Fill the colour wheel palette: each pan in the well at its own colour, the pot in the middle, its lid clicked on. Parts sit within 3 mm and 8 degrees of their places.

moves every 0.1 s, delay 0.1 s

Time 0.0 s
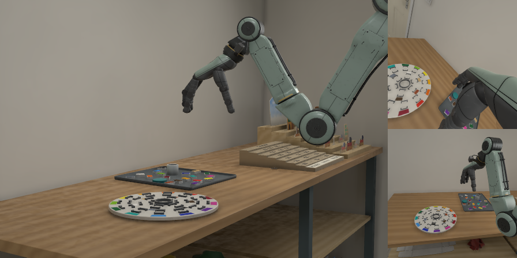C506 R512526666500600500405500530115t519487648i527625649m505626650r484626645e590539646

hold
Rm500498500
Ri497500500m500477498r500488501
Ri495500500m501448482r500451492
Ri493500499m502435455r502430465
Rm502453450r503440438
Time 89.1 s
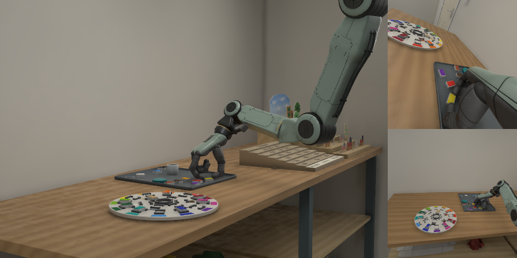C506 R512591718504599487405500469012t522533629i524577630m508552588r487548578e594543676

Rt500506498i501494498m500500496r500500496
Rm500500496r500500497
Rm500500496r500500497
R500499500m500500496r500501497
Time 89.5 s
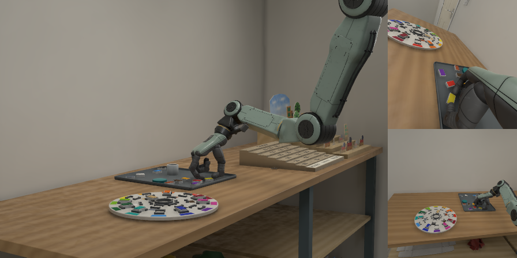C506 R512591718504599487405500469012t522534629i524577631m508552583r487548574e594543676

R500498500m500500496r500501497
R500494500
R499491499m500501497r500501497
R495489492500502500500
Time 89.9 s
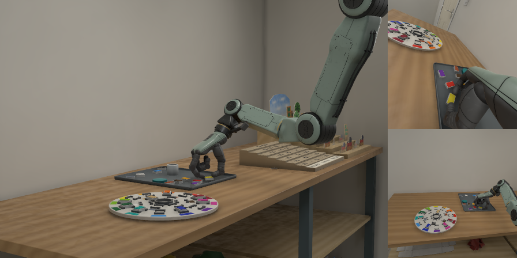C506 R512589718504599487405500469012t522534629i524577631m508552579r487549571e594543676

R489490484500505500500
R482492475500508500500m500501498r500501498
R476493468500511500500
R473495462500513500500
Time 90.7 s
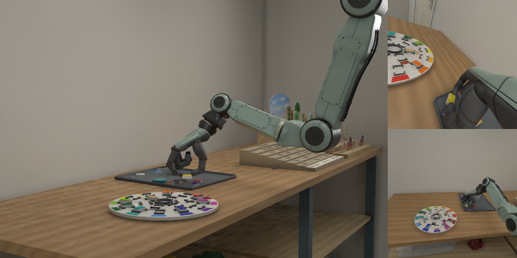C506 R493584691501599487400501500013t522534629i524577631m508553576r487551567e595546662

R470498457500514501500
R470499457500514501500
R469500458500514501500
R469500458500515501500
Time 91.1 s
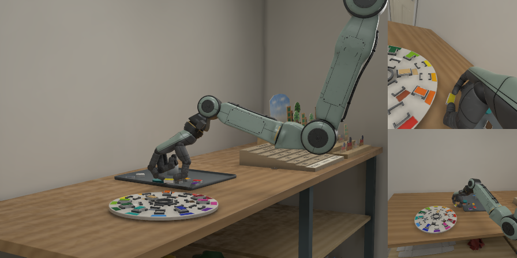C506 R480583672498599487402500521013t522534629i524577631m508553576r487551567e593547655

R470500457500515501500
R471502458500514500500
R471502460500513500500
R475502465500511501500
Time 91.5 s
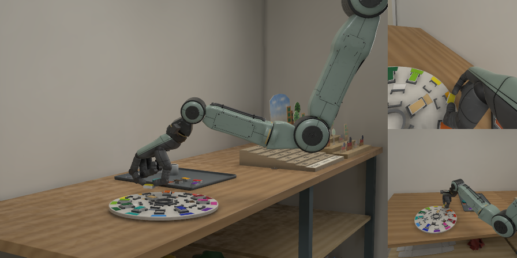C506 R466584653495599489409500542013t522534629i524577631m508553576r487551567e584544648

R480502471500509501500
R486503479499507501500
R491503487499505501500
R495502494
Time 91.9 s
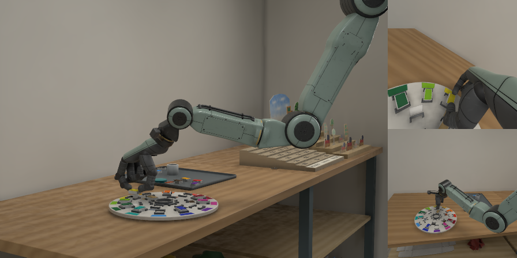C506 R458585642493599489416500554013t522534629i524577631m508553576r487551567e576540642

R499500498500500500500
hold
hold
R500502501500501500500
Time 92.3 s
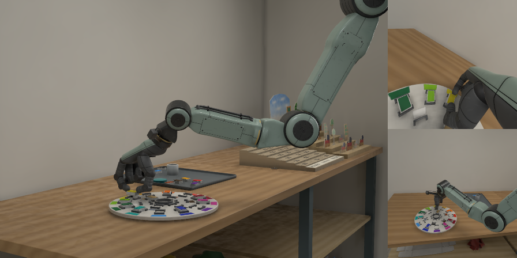C506 R458586641493599489416500555013t522534629i524577631m508553576r487551567e575540641

R500504501
R500505501
R501504501
R501504500
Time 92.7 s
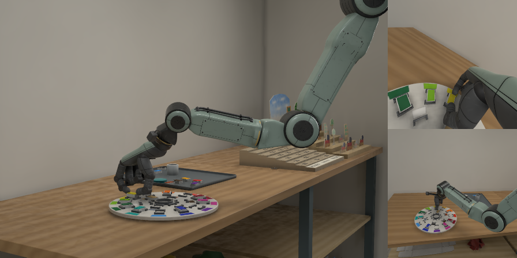C506 R458587641493599489417500555013t522534629i524577631m508553576r487551567e575540642

R500504500
hold
hold
hold
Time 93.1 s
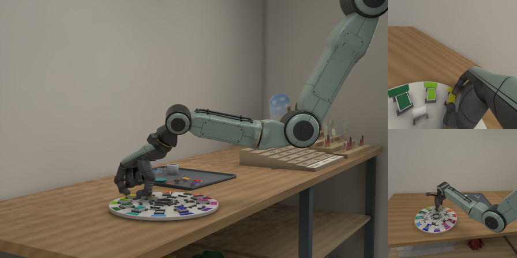C506 R458589641493599489417500555013t522534629i524577631m508553576r487551567e575540642

Rt500504498i500495499
Rt500501499i500498499
Rt500499500i500501500
hold
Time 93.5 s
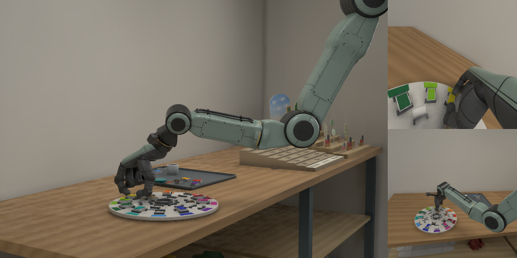C506 R458588641493599489417500555013t522534629i523577631m508553576r487551567e575540642

Rt500498500i500501500
Rt500497500i500504500m500499505r500499504
Rt500498500m500499507r500499506
Rm500501508r500500508
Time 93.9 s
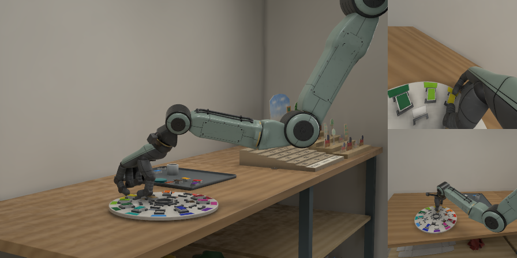C506 R458588641493599489417500555016t522531629i523580631m508553578r487550569e575540642

Rm500500507r500499507
R500498500i499500500m500500506r500499506
R500496500m500499505r500498504
R500493500
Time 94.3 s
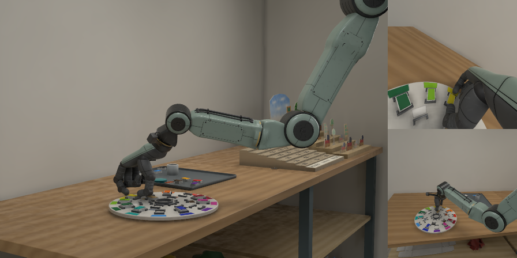C506 R458588641493599489417500555017t522531629i523582631m508553587r487549578e575540642

R501491500
R503490504501497500500
R506491509501493500500
R510493513500489500500
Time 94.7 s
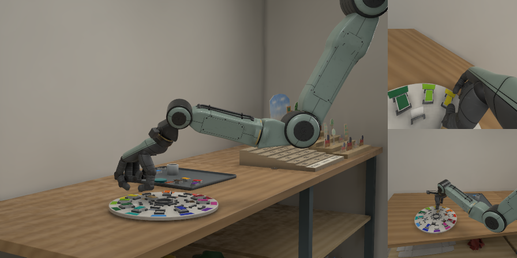C506 R458584642493599490415499552017t522531629i523582631m508552589r487548579e575540642

R512495516501486499500
R514497519501484499500
R515498520501482500500
R516499521501482500500
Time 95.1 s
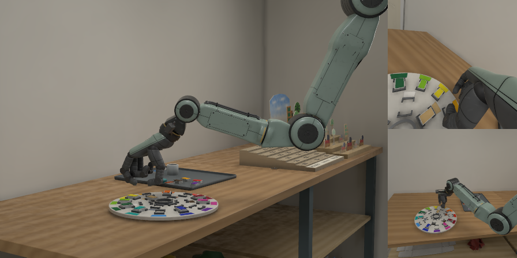C506 R464582650496599490405499532017t522531629i523582631m508552589r487548579e580542646

R516499521501482499500
R515499521501482499500
R515500520501482500500
R516501520502482500500
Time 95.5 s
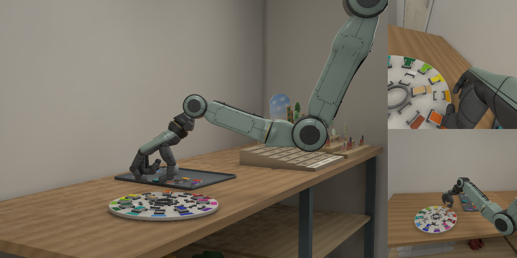C506 R471582659499600491400499505017t522531629i523582631m508552589r487548579e584544652

R516500521502482500500
R515500521501482500500
R515501521501482499500
R516501521501482499500
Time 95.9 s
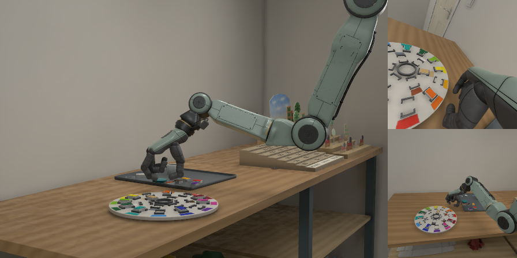C506 R479582669501600494404499473017t522531629i523582631m508552589r487548579e586544658

R516502521501483500500
R516502520502483500500
R516501520502482500500
R516501521501482500500
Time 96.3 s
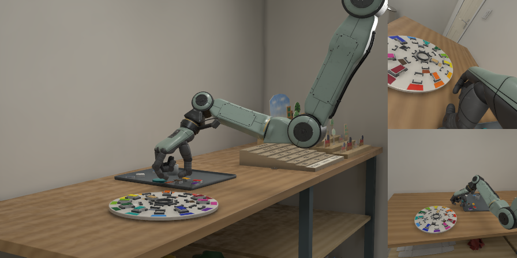C506 R485583678501600496413499451017t522531629i523582631m508552589r487548579e585543662

R516502521501482500500
R516503521501482500500
R516503521501482500500
R515502520501483500500
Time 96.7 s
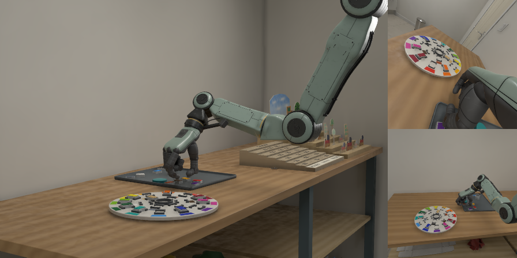C506 R492584687501600498430499429017t522531629i523582631m508552589r487548579e582541668

R515503519501484500500
R513503517501485500500
R510503514501488500500
R508503510501491500500
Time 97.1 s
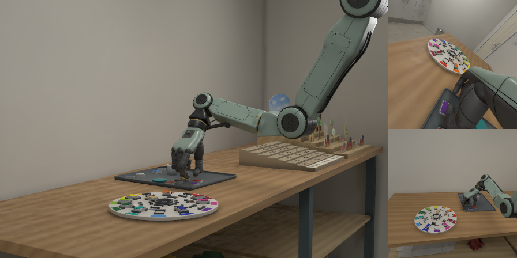C506 R498585695500600499449499414017t522531629i523582631m508552589r487548579e580538675

R505504506501494500500
R503502503500497500500
hold
R500500500
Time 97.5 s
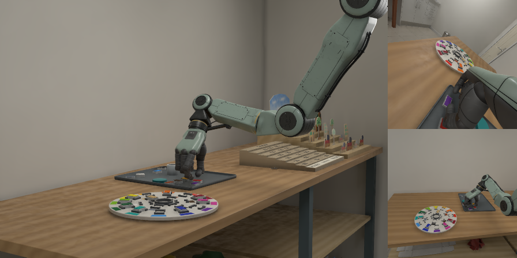C506 R500586698500600500456500410017t522531629i523582631m508552589r487548579e578536677

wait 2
R499504500
R499509500
R500510500
R500508500
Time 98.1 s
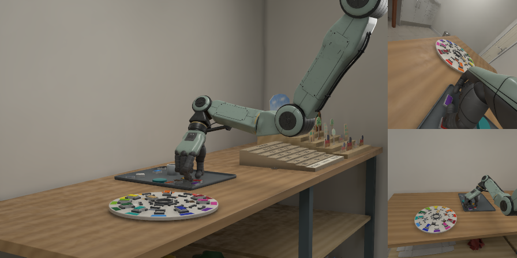C506 R500588698500600500455500411017t522531629i523582631m508552589r487548579e578536677

R500506500
R500504500
hold
Rt500501500
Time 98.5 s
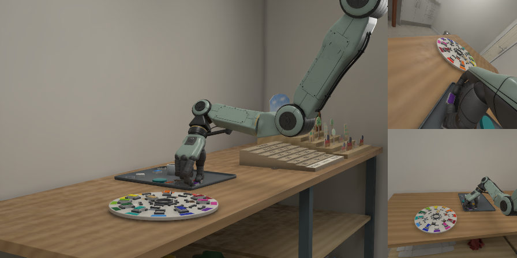C506 R500591698500600500455500411016t522531629i523582631m508552589r487548579e578536677

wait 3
Rt500503500i500496500
Rt500504500i501495500
Rt500504500i501495500
Rt500503500i501494500
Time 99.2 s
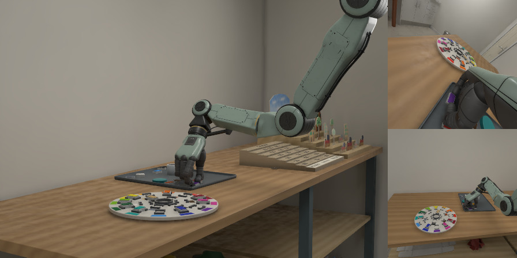C506 R500591698500600500455500411012t522534629i523578631m508552589r487548579e578536677

Rt500499499i500498499
R500501500t500502498i500496498m500500498r500501498
Rt501505497i501495497m500499496r500500496
hold
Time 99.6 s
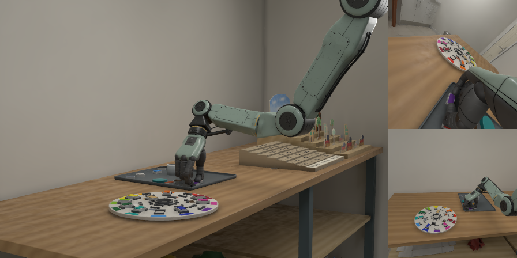C506 R500591698500600500455500411012t522533629i523577631m508552588r487549577e578536677

Rm500500496r500500497
Rm500500496r500500497
Rm500500496r500500497
R500499500m500500496r500501497
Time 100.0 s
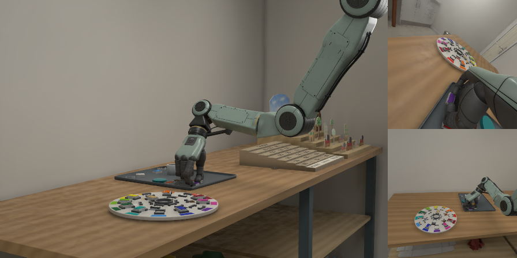C506 R500591698500600500455500411012t522534629i524577631m508552583r487549574e578536677

R500496500m500500496r500501497
R500492500
R500490496500502500500m500501497r500501497
R501490491500505500500
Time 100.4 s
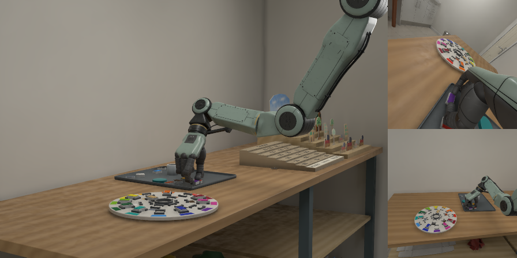C506 R500589697500600500455500411012t523534629i524577631m508552579r487549570e578536677

R501492484500509500500
R501494478500512500500m500502498r500501498
R501495473500514500500
R501496470500516500500
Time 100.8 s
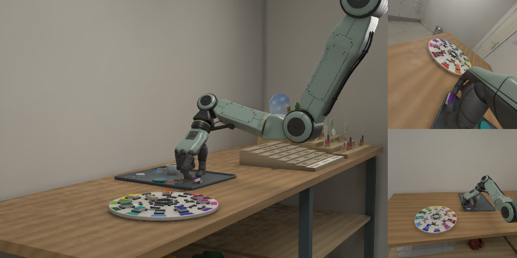C506 R501585689500600500442500419013t523534629i524577631m508554576r487551568e583540671

R501497469500518500500
R501498469500518500500
R501498468499518500500
R501498469499518501500
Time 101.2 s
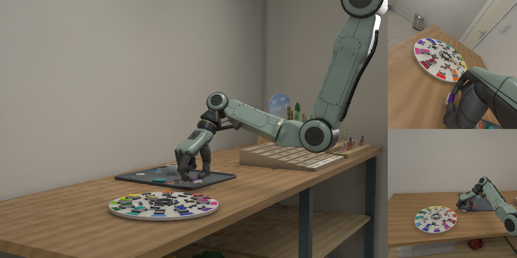C506 R501584674500600500420500440013t523534629i524577631m508555575r487551567e596547658

R501499469500517501500
R501499468500517500500
R501499468500518500500
R501500469500518500500
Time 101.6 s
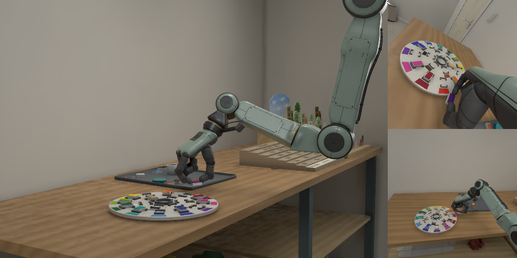C506 R502583662500600500408500461013t523534629i524577631m508555575r487551567e604549652

R501500469499518501500
R501500469499518501500
R501500468500517500500
R501500468500517500500
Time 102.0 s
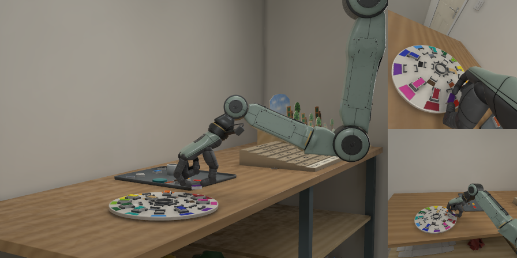C506 R502583646500600500400500491013t523534629i524577631m508555575r487551567e614551646

R501500469500518500500
R501501469499518500500
R501501468499517501500
R501501468500517500500
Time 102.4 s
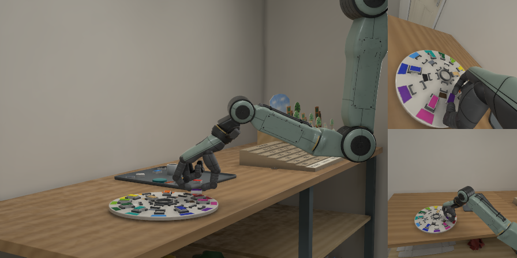C506 R503583632500600500402500518013t523534629i524577631m508555575r487551567e615551644

R501501469500518500500
R501502470499517500500
R500502472499515500500
R500502477500513499500
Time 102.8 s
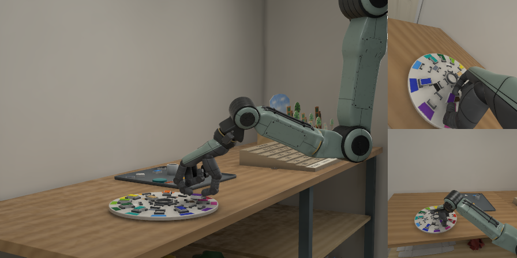C506 R503584619499600500410499543013t523534629i524577631m508555575r487551567e610550641

R500502482500511500500
R500503487499507500500
R500503492499504499500
hold
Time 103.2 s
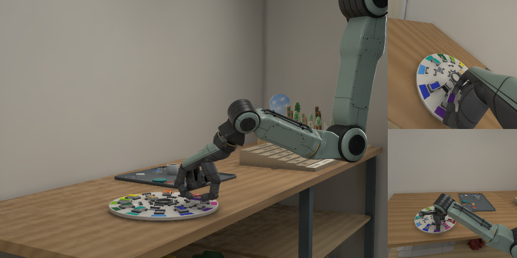C506 R503585613499600500415500553013t523534629i524577631m508555575r487551567e606550638

R500500500500500500500
hold
hold
R500502500
R500504500500501500500
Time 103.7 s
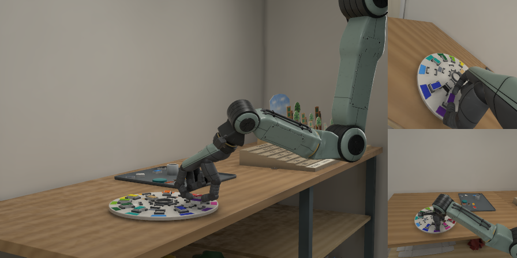C506 R503585612500600500416500554013t523534629i524577631m508555575r487551567e606550638

R500504501
R500504500
R501504500
R501504500
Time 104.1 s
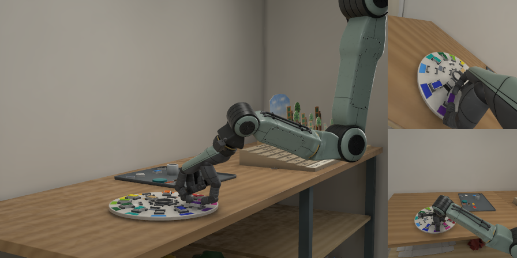C506 R503587612500600500416500554013t523534629i524577631m508555575r487551567e606550638

hold
hold
hold
Rt500502499i500497499
Rt500499500i500499500
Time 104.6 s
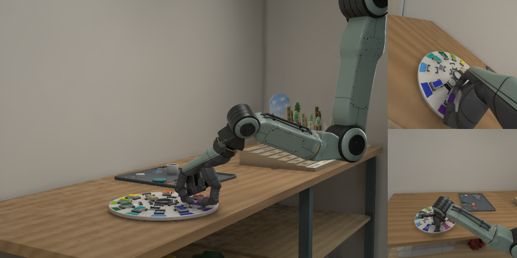C506 R504588613500600500416500554013t523534629i524577631m508555575r487551567e606550638

Ri500501500
hold
Rt500498500i500502500
Rt500498500i500504500m500499506r500498505
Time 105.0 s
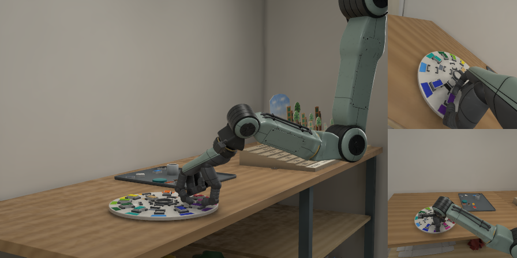C506 R504588612500600500416500554014t523533629i524578631m508555575r487551567e606550638

Rm500497509r500498506
Rm500498509r500500508
R500499500m500500507r500499507
R500498500m500501505r500499506
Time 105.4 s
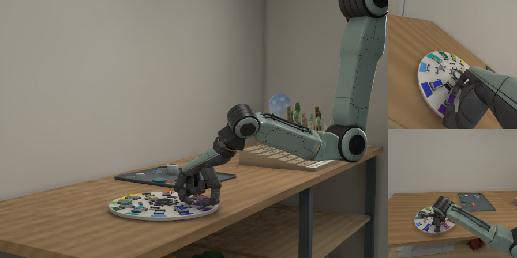C506 R504588612500600500416500554017t522531629i524582631m508552584r487549573e606550638

R500495500i499499499r500499504
R500491500m500500502
R500490505500502500500
R500490513500505500500
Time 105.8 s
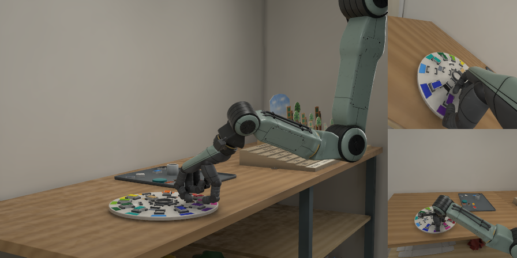C506 R504586612500600500416500554017t522531629i523581630m508553589r487549579e606550638

R500492522500508501500
R500495529499512501500
R501497536499515501500
R501498541499516501500
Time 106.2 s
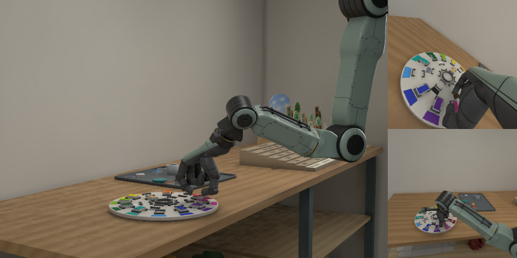C506 R503583621499600499423500564017t522531629i523581630m508553589r487549579e606550639

R501499543499517501500
R501500543500518501500
R501501543500518501500
R501501543500518501500
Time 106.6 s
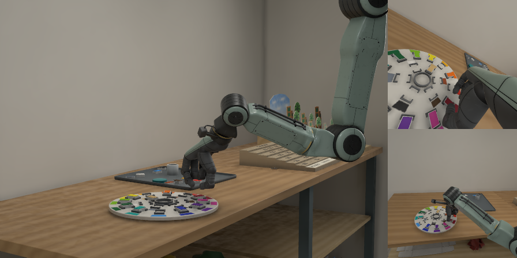C506 R504582642496600497445500584017t522531629i523581630m508553589r487549579e606550642

R501501543500518501500
R501501543500517502500
R501501543500517502500
R500502543501518501500
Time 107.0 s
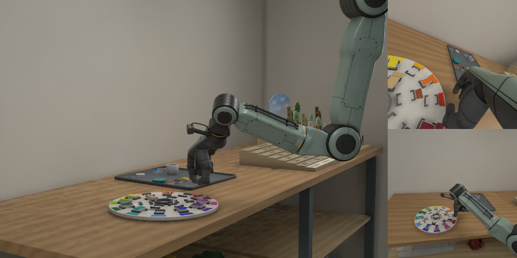C506 R504583662493600497470501595017t522531629i523581630m508553589r487549579e603549644

R500502543501518501500
R501503543501518502500
R501503543501517502500
R501503543501517501500
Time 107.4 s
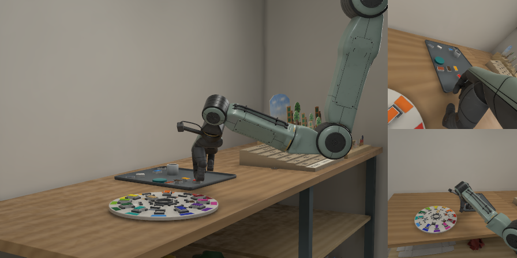C506 R504584679491600499494500600017t522531629i523581630m508553589r487549579e598548646

R500503542501517501500
R500504541501517502500
R501504537501516502500
R501503531501513501500
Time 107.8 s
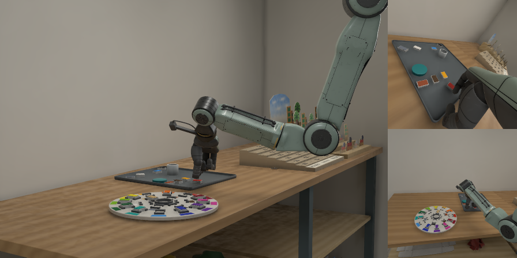C506 R504586700488599502523500597017t522531629i523581630m508553589r487549579e590546652

R501503524501510501500
R500504517501507501500
R500503509500504500500
R500501504
